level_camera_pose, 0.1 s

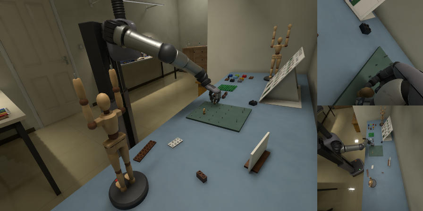R 306 393 860, 0 100 0, 76 0 -65, 10, tips 13 23 105, 13 55 105, 5 36 63, -8 34 56. Base. Camera 1143, -5 40 91, 99 12 0
R577598465500600500576500435010t500500500i500500500m500500500r500500500 B500500500

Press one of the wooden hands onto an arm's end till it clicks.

R577598465500600500576500435006t500505500i500496500r500500499
